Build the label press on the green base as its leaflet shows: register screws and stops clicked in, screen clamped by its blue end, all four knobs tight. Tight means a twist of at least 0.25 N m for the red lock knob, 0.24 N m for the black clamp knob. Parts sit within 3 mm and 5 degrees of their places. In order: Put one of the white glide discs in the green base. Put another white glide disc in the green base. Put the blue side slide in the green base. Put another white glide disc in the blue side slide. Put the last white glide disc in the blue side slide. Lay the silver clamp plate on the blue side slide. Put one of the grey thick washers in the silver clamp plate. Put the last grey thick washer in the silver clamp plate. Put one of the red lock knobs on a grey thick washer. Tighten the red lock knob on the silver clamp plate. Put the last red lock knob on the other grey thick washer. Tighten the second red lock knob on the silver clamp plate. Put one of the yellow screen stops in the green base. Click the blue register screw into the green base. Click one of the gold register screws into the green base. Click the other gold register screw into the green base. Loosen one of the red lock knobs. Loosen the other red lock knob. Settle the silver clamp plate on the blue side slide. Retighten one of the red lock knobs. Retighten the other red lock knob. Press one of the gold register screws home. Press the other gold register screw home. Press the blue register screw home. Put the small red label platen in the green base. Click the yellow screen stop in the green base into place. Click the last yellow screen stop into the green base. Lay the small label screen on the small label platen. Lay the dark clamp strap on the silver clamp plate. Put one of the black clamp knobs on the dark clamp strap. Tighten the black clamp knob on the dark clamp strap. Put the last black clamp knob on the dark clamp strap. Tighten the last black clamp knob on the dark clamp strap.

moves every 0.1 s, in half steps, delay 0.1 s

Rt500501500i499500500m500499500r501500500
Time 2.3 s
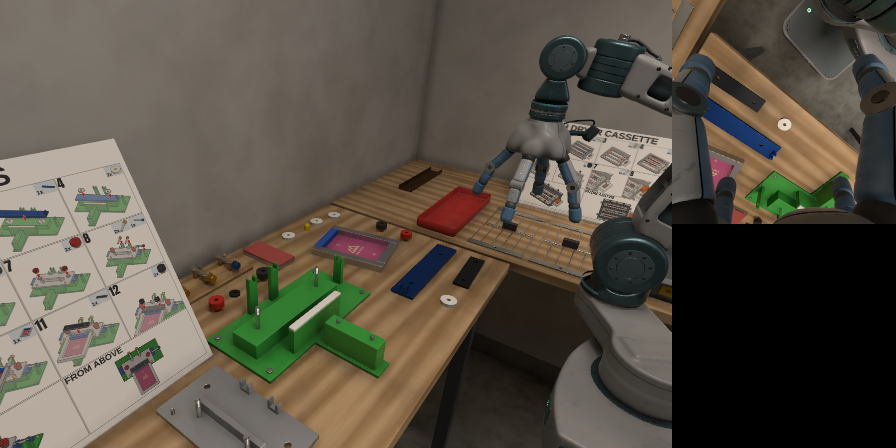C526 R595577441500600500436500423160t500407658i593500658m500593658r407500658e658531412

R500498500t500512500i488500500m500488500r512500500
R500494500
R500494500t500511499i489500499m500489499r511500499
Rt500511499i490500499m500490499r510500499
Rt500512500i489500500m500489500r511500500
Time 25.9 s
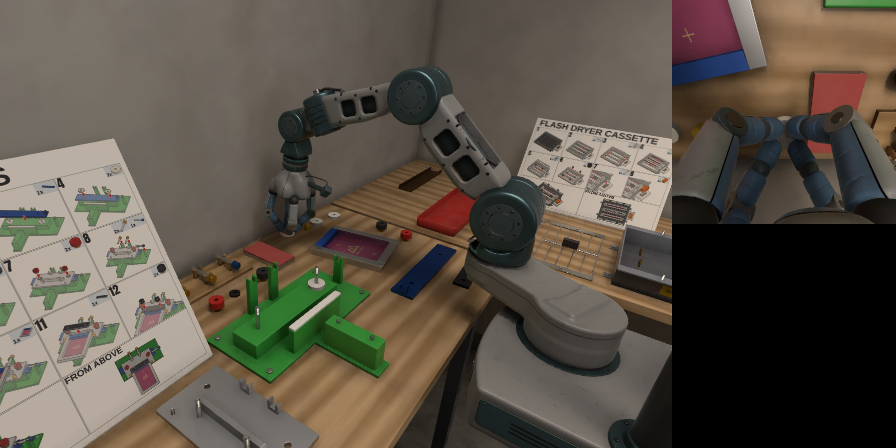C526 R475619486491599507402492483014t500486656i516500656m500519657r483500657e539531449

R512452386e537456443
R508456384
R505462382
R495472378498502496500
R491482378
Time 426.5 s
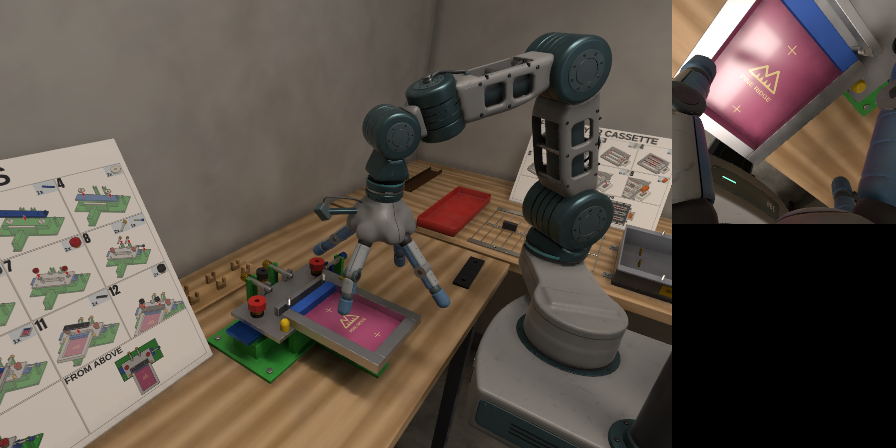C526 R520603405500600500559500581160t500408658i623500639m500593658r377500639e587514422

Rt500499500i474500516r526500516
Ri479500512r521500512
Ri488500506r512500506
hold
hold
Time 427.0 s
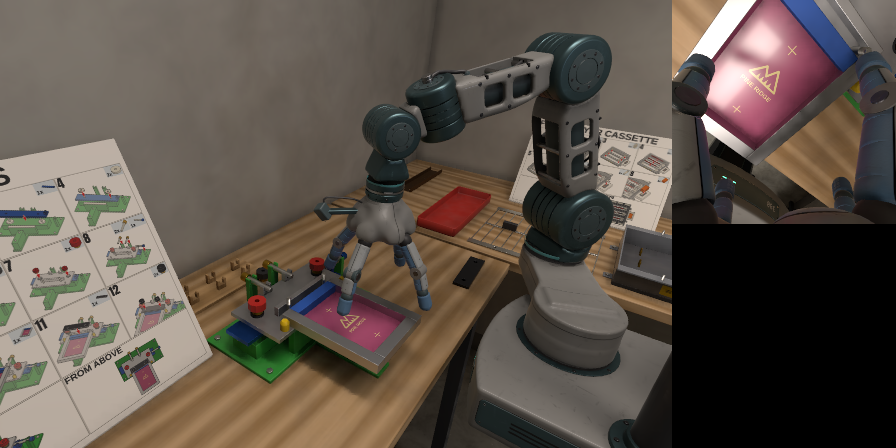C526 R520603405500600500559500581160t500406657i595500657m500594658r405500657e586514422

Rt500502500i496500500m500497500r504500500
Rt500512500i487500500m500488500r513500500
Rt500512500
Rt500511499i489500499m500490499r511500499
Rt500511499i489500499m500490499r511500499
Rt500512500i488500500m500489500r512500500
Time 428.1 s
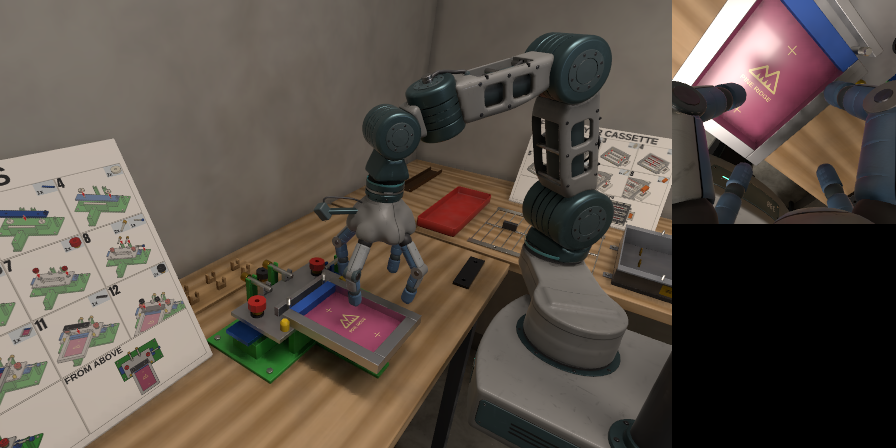C526 R520603405500600500559500581103t500442657i561500657m500564658r439500657e587514422

Rt500512500i488500500m500488500r512500500
Rt500510500i488500500m500488500r512500500
Rt500505500i495500500m500488500r506500500
Rt500503500i495500500m500495500r505500500
Ri496500500m500495500r504500500
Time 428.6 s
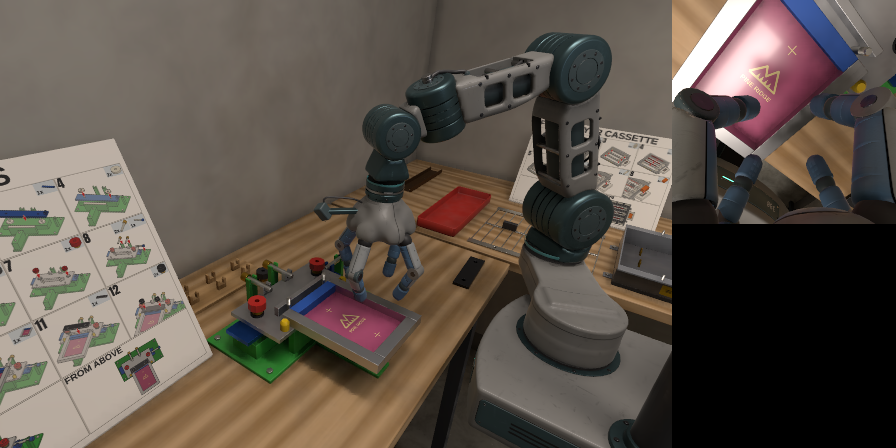C526 R520603405500600500559500581071t500456657i546500657m500546658r454500657e587514422

Rt500504499i494500499m500495499r506500499
Rt500501500i499500500m500498500r501500500
Rt500499500i499500500m500499500r501500500
R510502511
R524508525
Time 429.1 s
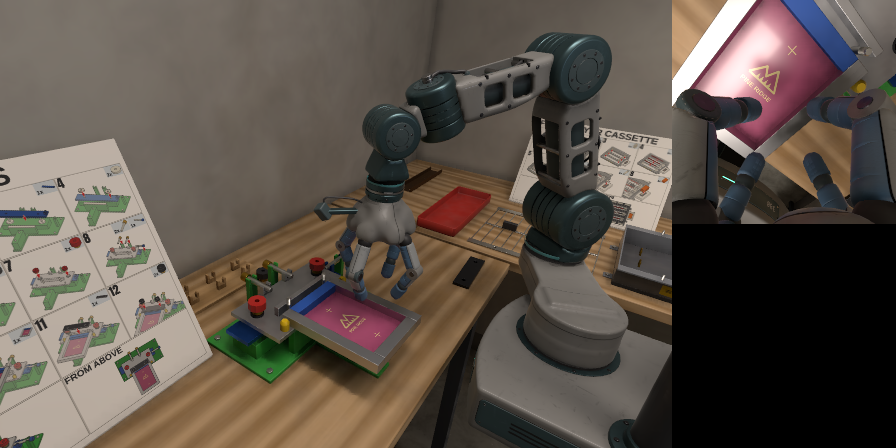C526 R521603405500600500559500581066t500458657i542500657m500543658r458500657e587514422

R544514543500502500500
R560518555500504500500
R571522567500512500500
R580524575500522500500
R585526579501530498500
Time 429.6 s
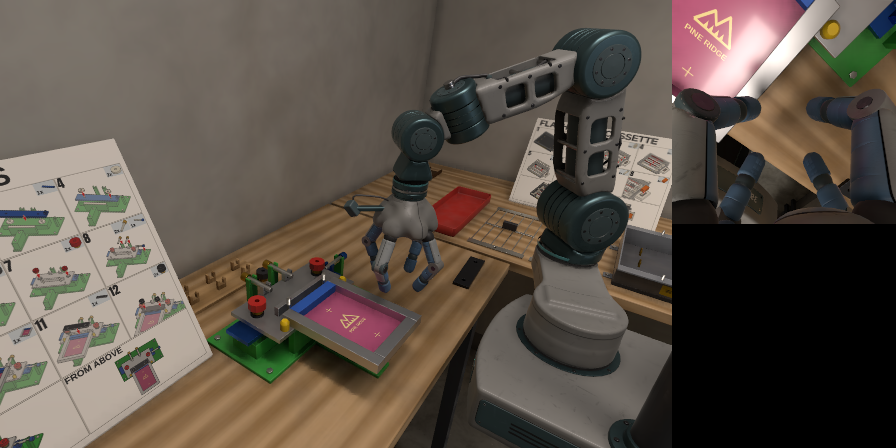C526 R535607419500600500564500577067t500457657i542500657m500543658r458500657e598512425

R585526579501534498500
R585526579500538500500
R585524579500538500500
R585524579501538498500
R582526579501538498500
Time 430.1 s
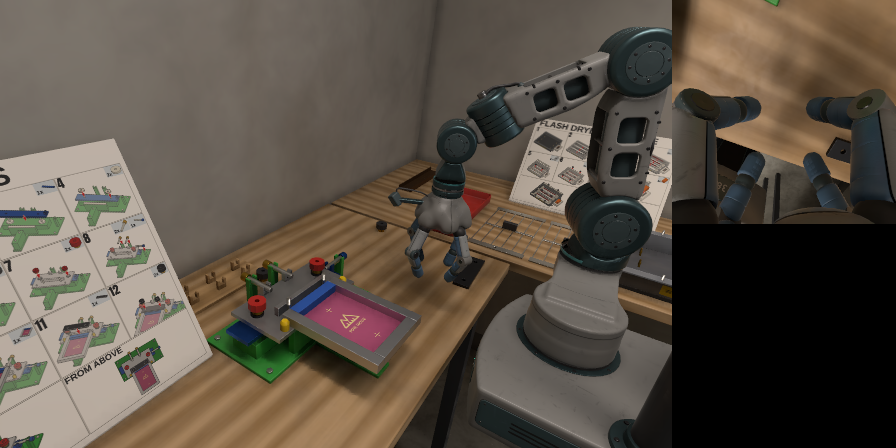C526 R557614441499600500585501552067t500457657i542500657m500543658r458500657e615510424

R582526579501536498500
R584526580500534500500
R580524575500526500500
R575524568501518498500
R560518555503510499500
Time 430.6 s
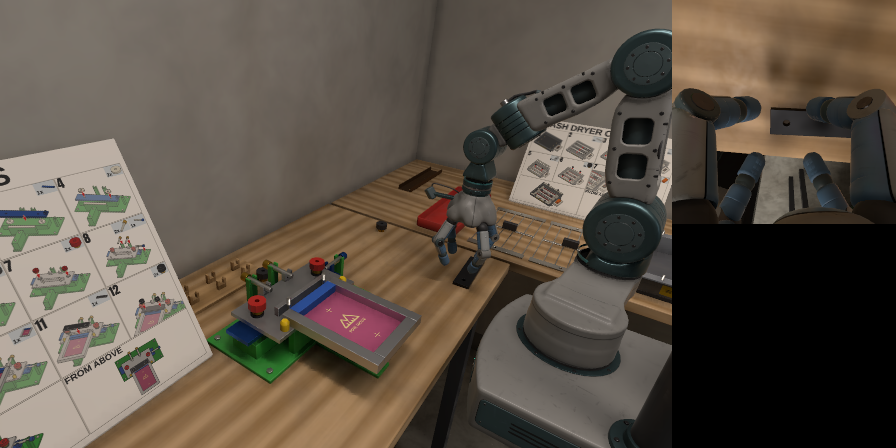C526 R579621462500600499597501525067t500457657i542500657m500543658r458500657e621511424

R542514542
R524508525
hold
R502500501
hold
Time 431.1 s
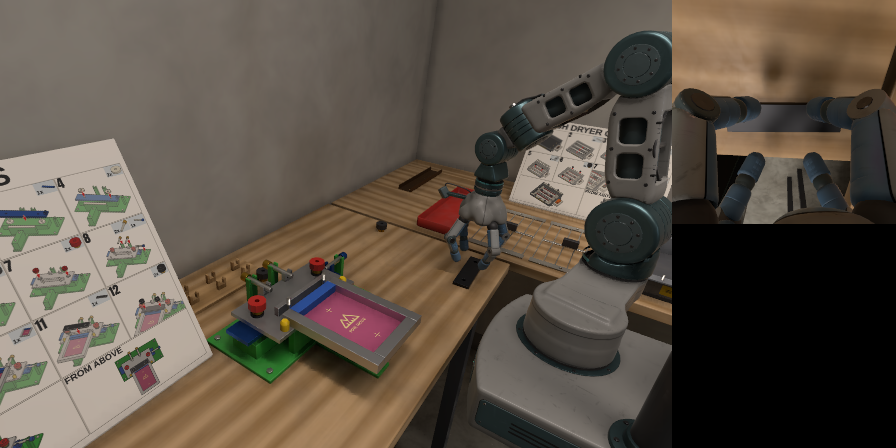C526 R587624469500600500597500523067t500457657i542500657m500543658r458500657e622512427

hold
R499508502e498508506
R499522502e493510510
R500528500
R500528500
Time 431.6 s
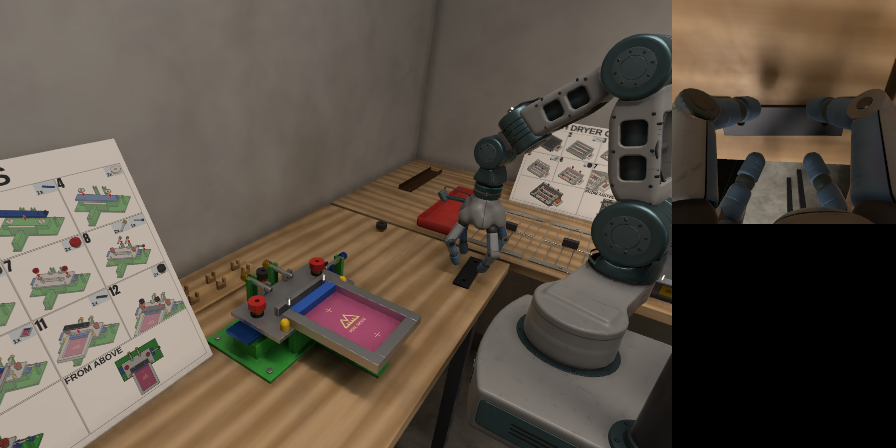C526 R587627470500600500597500523067t500457657i542500657m500543658r458500657e621513428

R500522500
R501516498
R500512500
R500508500
hold
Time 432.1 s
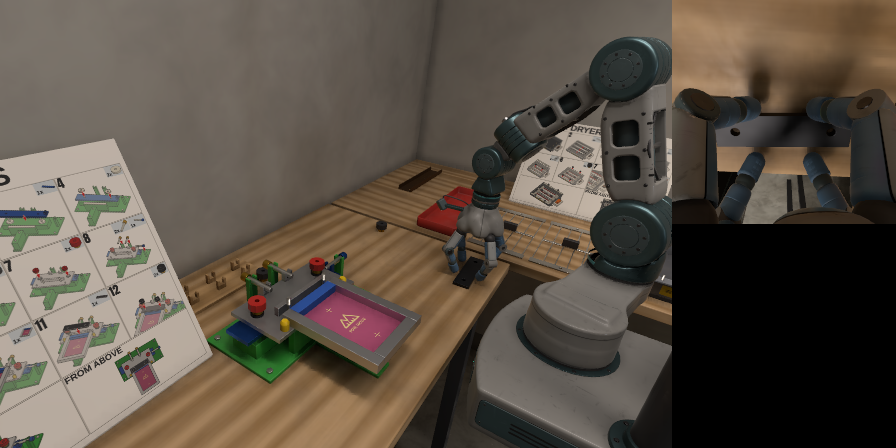C526 R587632470500600500597500523067t500457657i542500657m500543658r458500657e618514431

hold
Rt500504500i495500500m500495500r505500500
hold
Rt500504500i495500500m500495500r505500500
Rt500504500i496500500m500495500r505500500
Rt500504500i496500500m500495500r504500500
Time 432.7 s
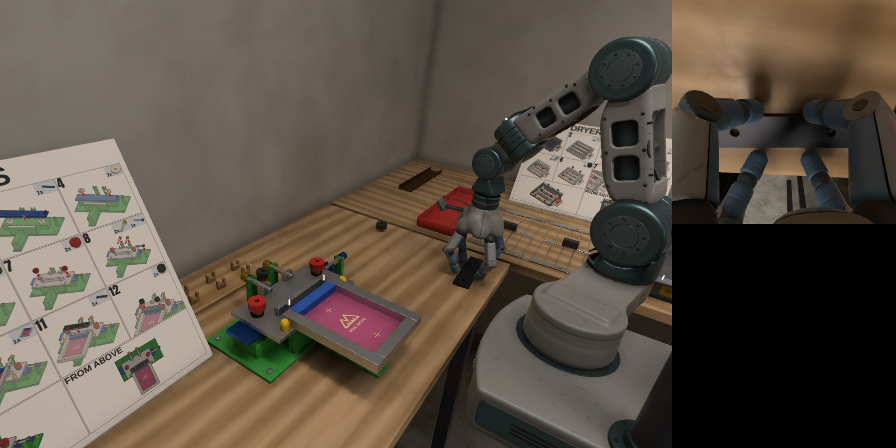C526 R587632470500600500597500523058t500461657i538500657m500538658r462500657e618514431

Rt500504500i496500500m500495500r504500500
Rt500504500i496500500m500495500r504500500
Rt500504500i496500500m500495500r504500500
Rt500504500i496500500m500495500r504500500
Rt500504500i496500500m500494500r504500500
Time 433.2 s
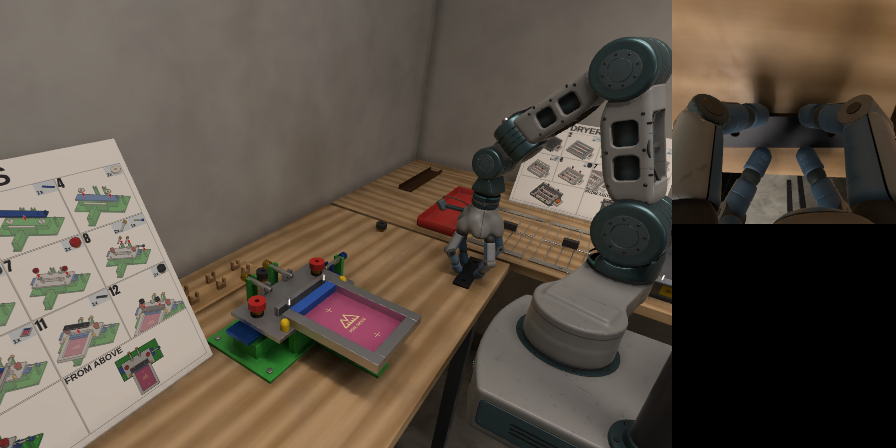C526 R587632470500600500597500523044t500468657i532500657m500531658r469500657e618514431

R498502499t500501499i497500499m500496498r502500499
Rt500507497i488500495m500487494r512500495
Rt500513495i479500491m500478490r521500491
Rt500516493i475500488m500474487r525500488
Rm500474488
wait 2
R480494490
R460484477
R437472464500496500500
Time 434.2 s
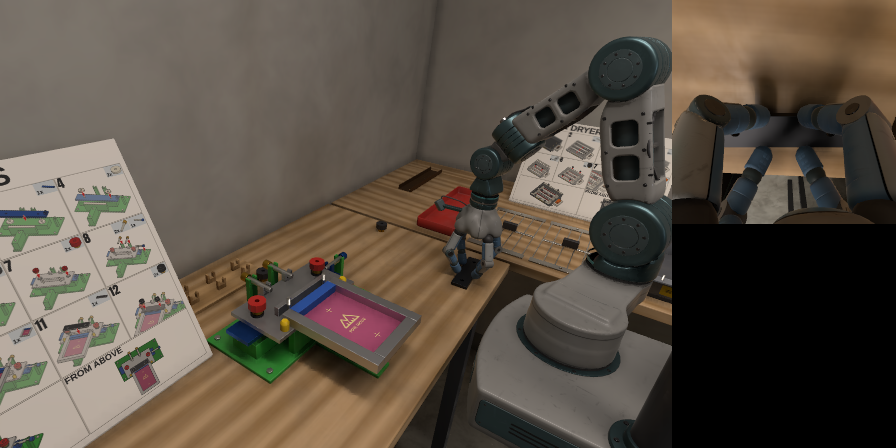C526 R584631468500600500597500523044t500468657i531500658m500531658r469500657e618514431

R424462456500488500500
R411458450500464500500
R408458448500438500500
R416462450498424499500
R424466456497422501500
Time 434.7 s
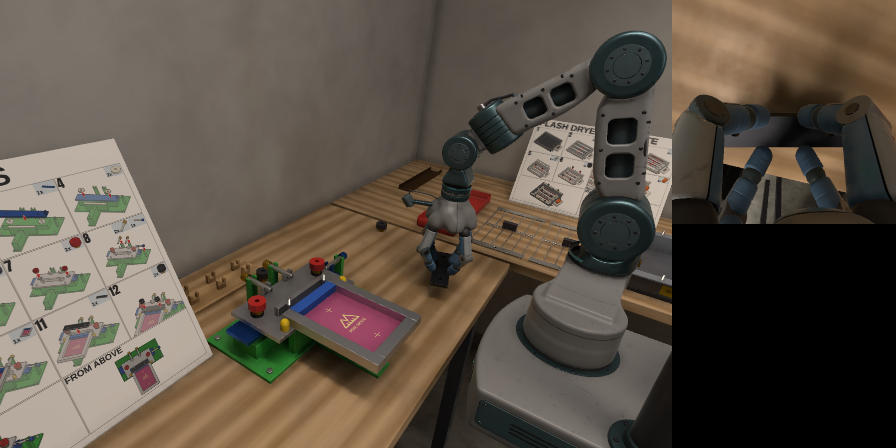C526 R563621455500600501585499553043t500468657i531500658m500531658r469500657e613512428

R431468460499422502500
R436470463500422500500
R440472464500422500500
R441474466500422500500
R441474466499422502500
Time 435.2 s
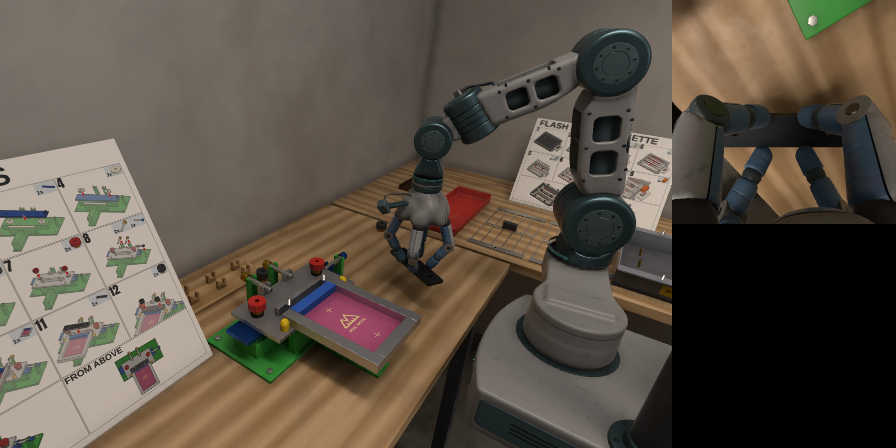C526 R545614445500600501527499596043t500468657i531500658m500531658r469500657e606511428

R442474465497422501500
R443474466498422499500
R444474469500422500500
R442474468500422500500e463510495
R442472468500424500500e460510496
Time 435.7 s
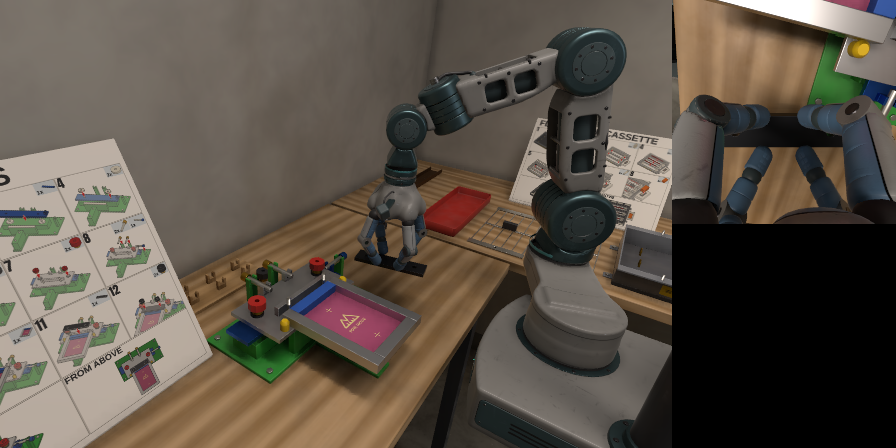C526 R530607435500600500456500590043t500468657i531500658m500531658r469500657e596512429

R443472463500424500500
R437474464499422502500
R436472463499422502500
R433468459500422500500
R422470455500422500500
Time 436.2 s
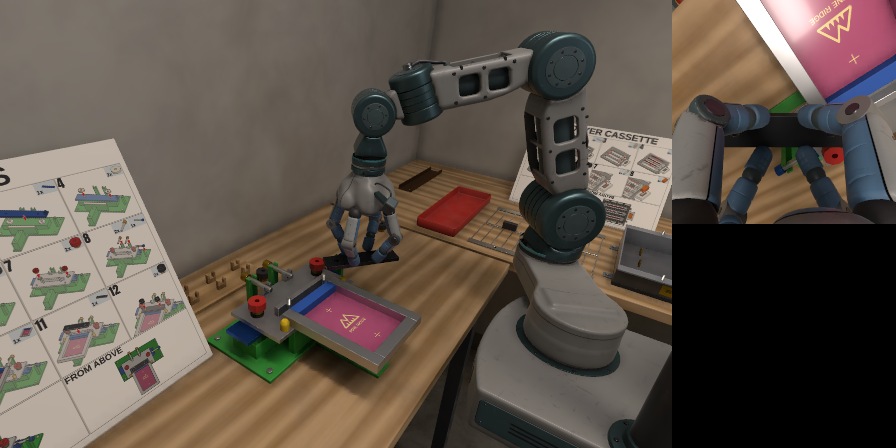C526 R514599426500600500407500538043t500468657i531500658m500531658r469500657e584514428

R416474450500424500500
R414484449501440503500
R417498451501458503500
R443520466500478500500
R473534483
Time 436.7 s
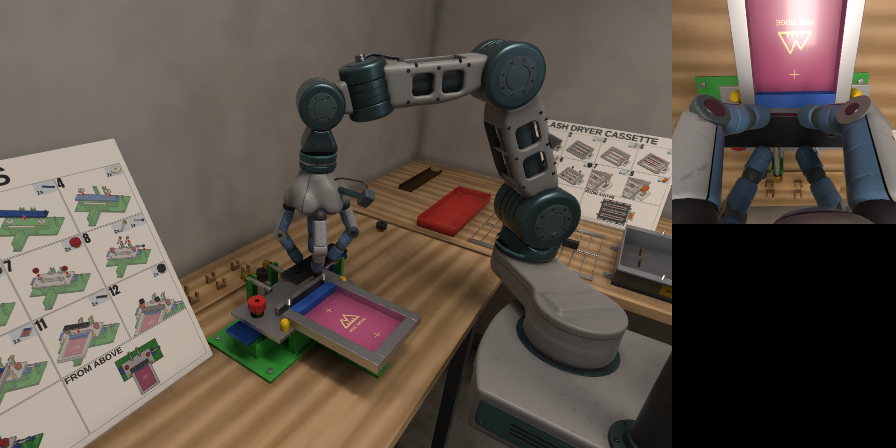C526 R492596413500600500401500483043t500468657i531500658m500531658r469500657e564517424

R495526497
hold
hold
hold
R501502498501502503500
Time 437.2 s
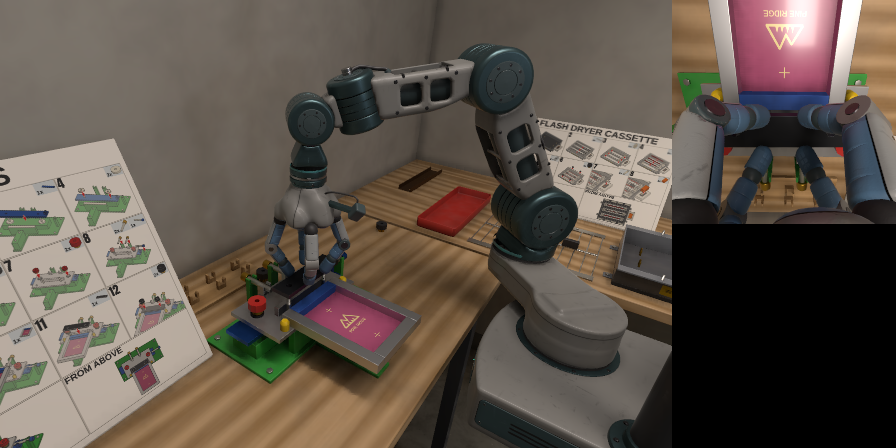C526 R491601411500600500401500483043t500468657i531500658m500531658r469500657e560519423

R502508497500502504500
R502510497
R501508498
R498506499
R500504500
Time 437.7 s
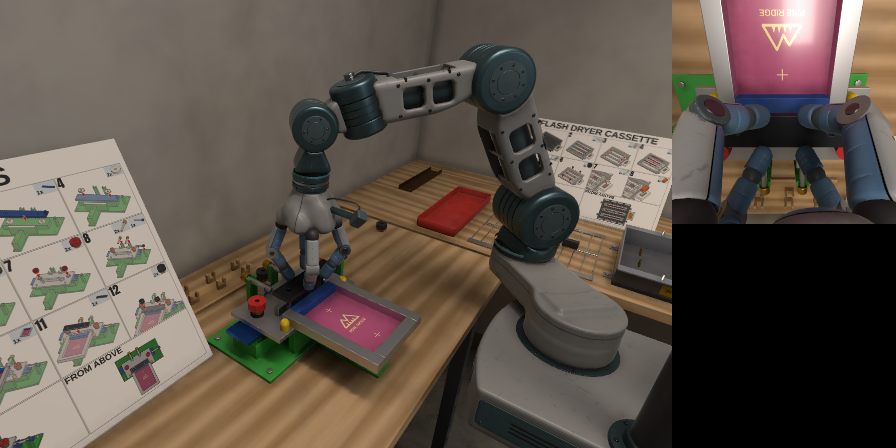C526 R491603411498600500401498484043t500468657i531500658m500531658r469500657e561519423

hold
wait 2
R500498500
R500502500
R500506500
R500506500
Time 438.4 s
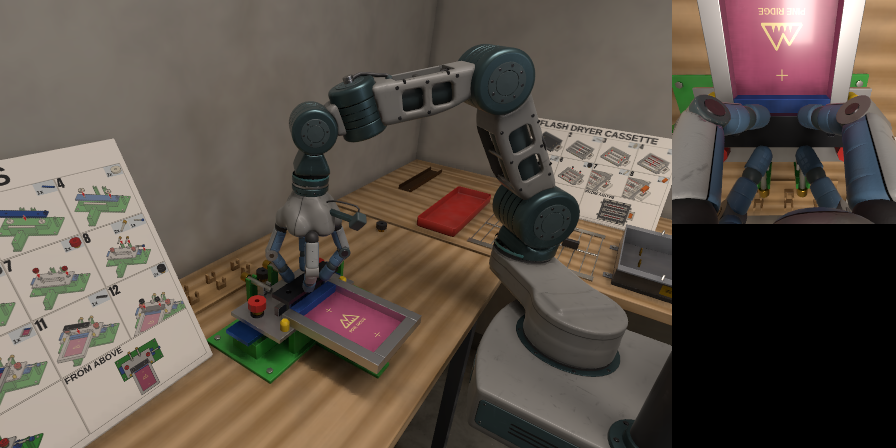C526 R491604411498600500401498484043t500468657i531500658m500531658r469500657e560519423

R501506498
R501506498
R502504501
hold
hold
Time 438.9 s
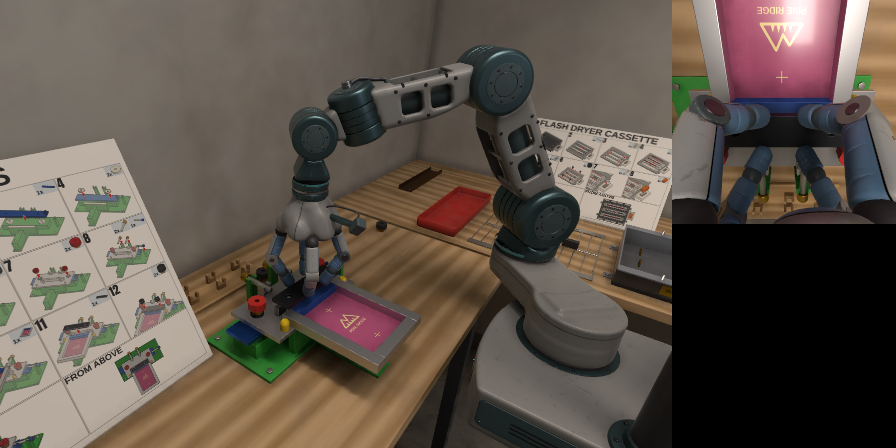C526 R491606411498600500401498484043t500468657i531500658m500531658r469500657e560520423

hold
R500508500
R500516500e499512497
R500512500
R500502500
hold
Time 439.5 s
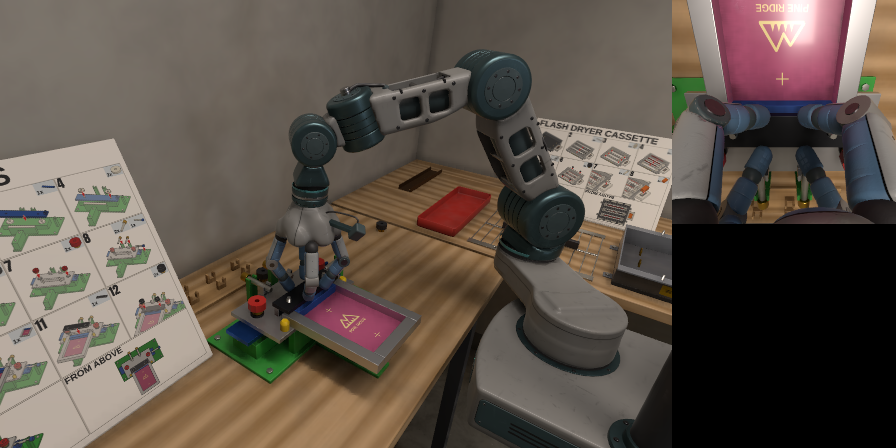C526 R491609411499600500401498484043t500468657i531500658m500531658r469500657e559521422

hold
R502500501i475500489r524500489
Rt500511496i482500493m500482492r517500493
R500498500t500501499i496500498m500496497r504500498
Rt500495501i505500500m500506500r494500500
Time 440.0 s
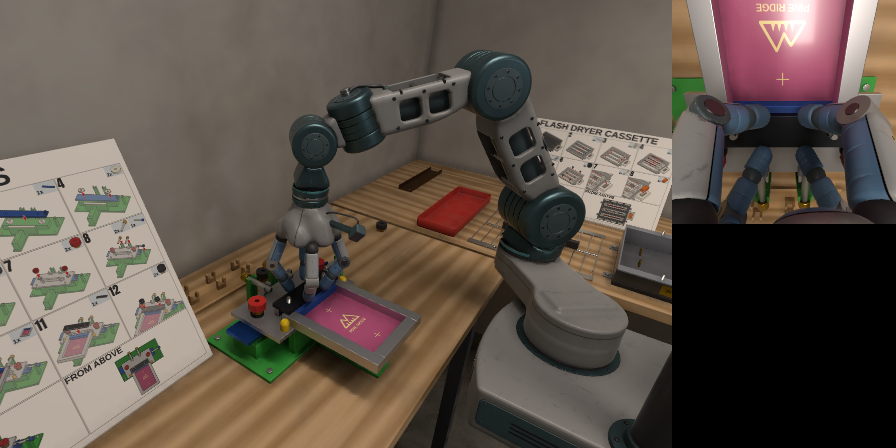C526 R491609411498600500401498484044t500468657i531500658m500531658r469500657e559521423

Rt500493501i507500500m500508500r492500500
Ri508500500m500508500
Ri504500500m500504500
Ri501500500m500501500r499500500
Rt500500499
hold
R499498502
R492488512
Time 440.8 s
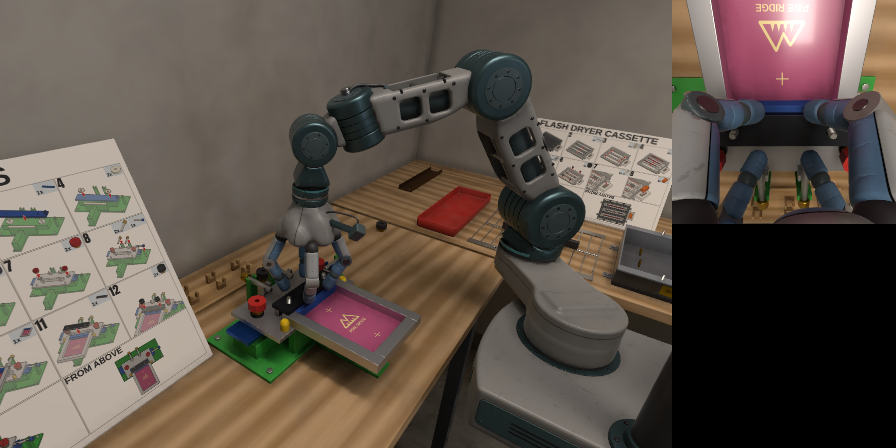C526 R491609411498600500401498484058t500462657i538500657m500538657r462500657e559521423

R483478527
R464478555500492500500t500500501
R448486583500482500500t500504501i495500500m500495500r505500500
R438496600501470498500
R435502608501462498500t500502499i497500499m500497499r503500499
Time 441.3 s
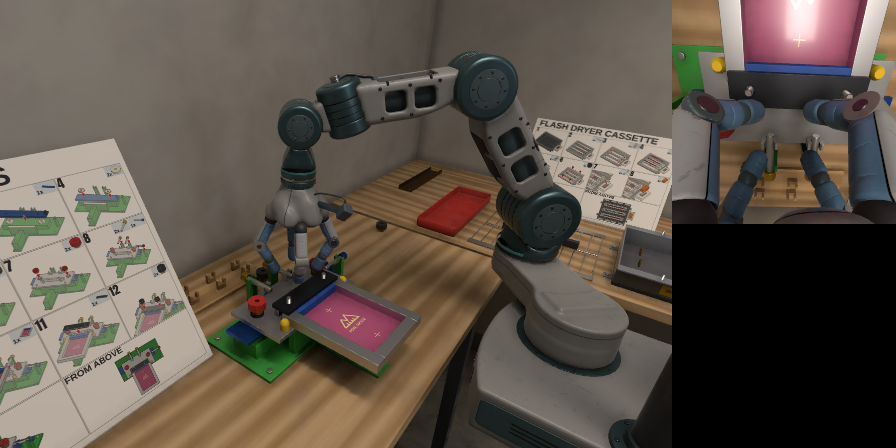C526 R483605422498600499403498477056t500463658i537500657m500537657r463500657e554523426

R432514609503458499500t500507498i489500497m500489497r510500497
R436528606502456501500t500501500i499500500m500499500r501500500
R446552587500462500500r499500501
R460572565502472501500
R477572535502484501500e470546517
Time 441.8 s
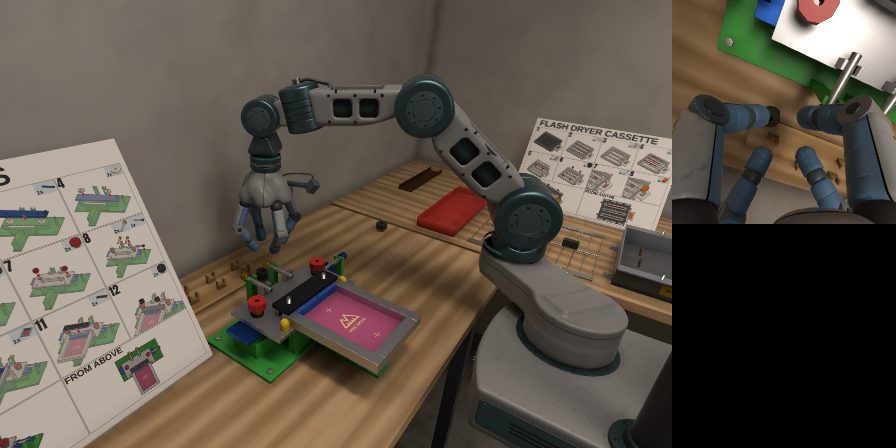C526 R467610449500600499417500444045t500467657i531500657m500531657r468500657e537535437

R492558512e487534509
R500532500e497512501
Re501500498
R498502499502498501500
hold
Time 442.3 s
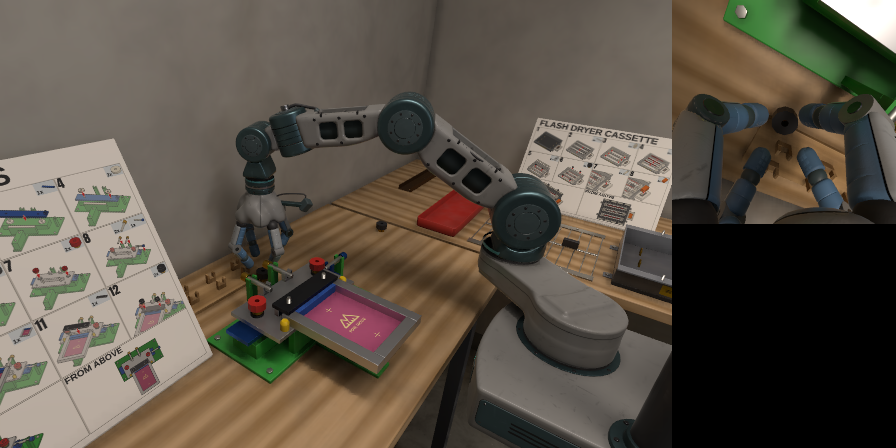C526 R464623454500600499421500438047t500466658i533500657m500533657r467500657e532541439

R500500500
R501502498
R501512498
R500524500
R500530500
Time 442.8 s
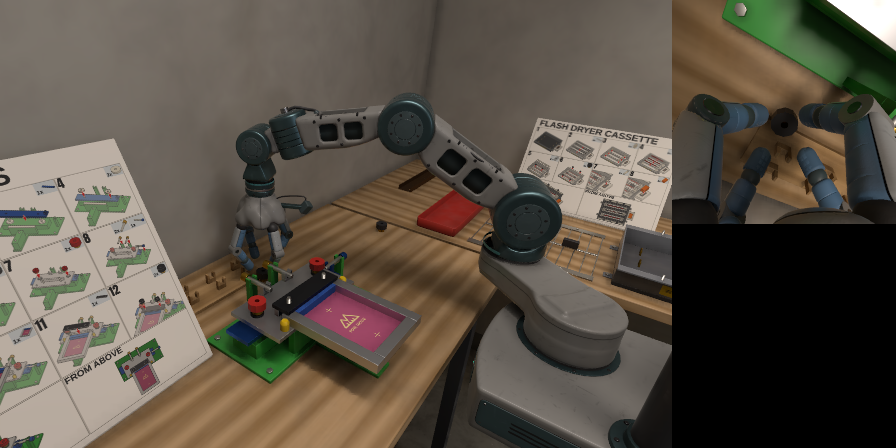C526 R464624454500600500422500437047t500466658i533500657m500533657r467500657e532542439

R500526500
R501520498
R500514500
R500510500
R500506500
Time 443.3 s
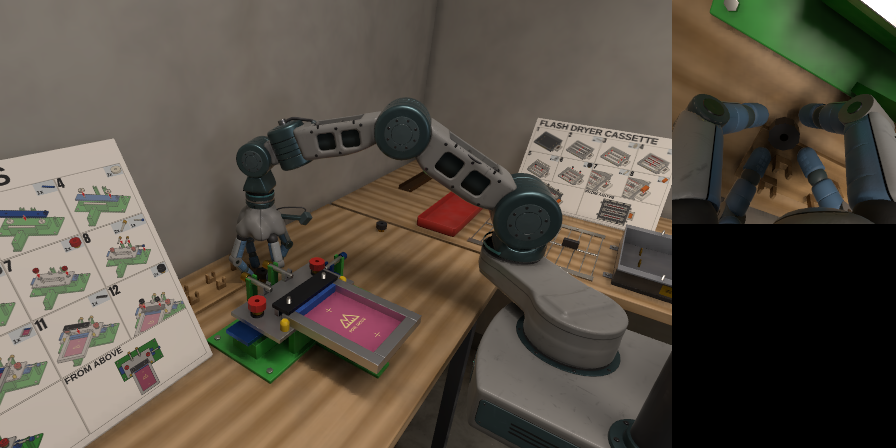C526 R464630454500600500422500437047t500466658i533500657m500533657r467500657e531544439

R500502500
hold
Rt500505500i496500500m500496500r504500500
hold
Rt500505500i496500500m500496500r505500500
Rt500505500i496500500m500496500r505500500
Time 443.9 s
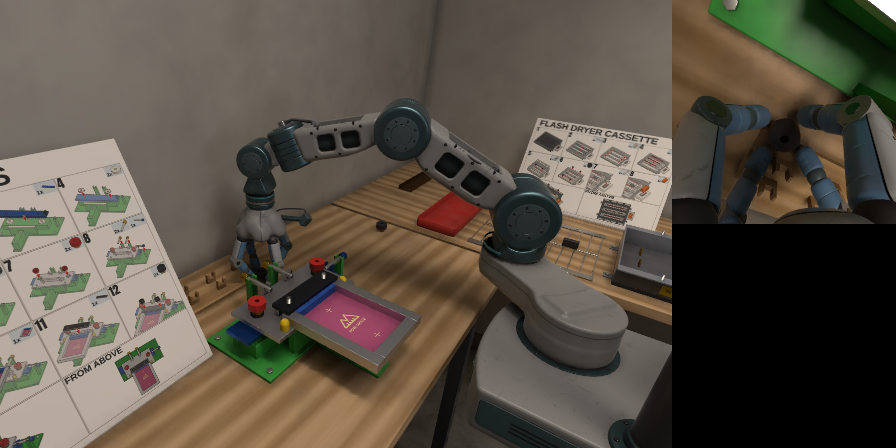C526 R464631454500600500422500437041t500470658i530500657m500530657r469500657e531544439

Rt500505500i496500500m500496500r504500500
Rt500505500i496500500m500496500r505500500
Rt500505500i496500500m500496500r505500500
Rt500505500i496500500m500496500r505500500
Rt500503500i496500500m500496500r505500500
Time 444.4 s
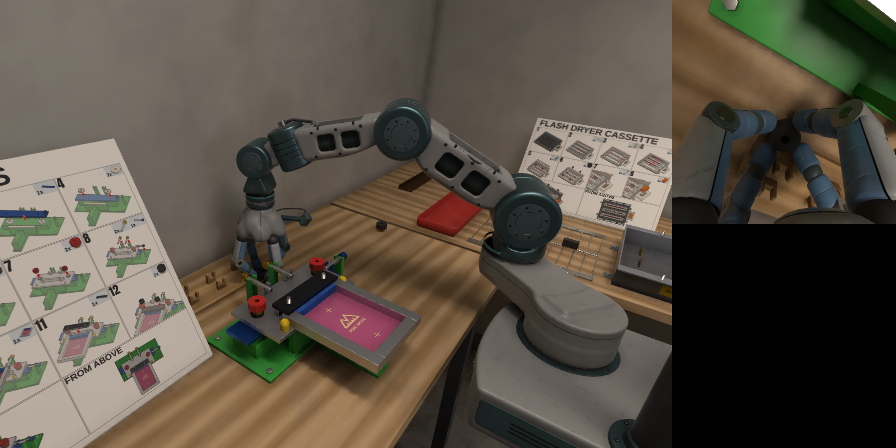C526 R464631454500600500422500437029t500477658i525500657m500525657r476500657e531544439

Rt500503499i498500499m500497499r503500499
Rt500507497i491500496m500490496r509500496
Rt500511494i484500492m500484492r516500492
Rt500512494i482500492m500482491r518500491
Ri483500492
Ri484500492r517500491
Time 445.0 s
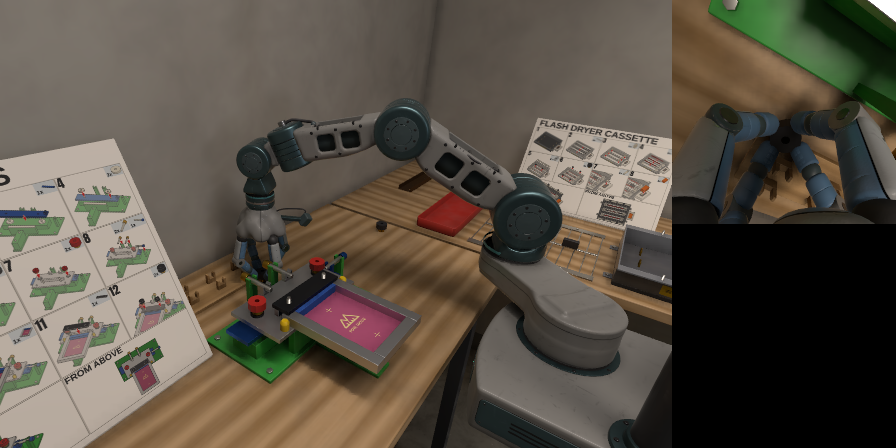C526 R464631454500600500422500437024t500480657i522500657m500523657r479500657e531544439

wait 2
R504480500
R512458500500496500500
R521434497500482500500
R524416492500466500500
R528406475500446500500
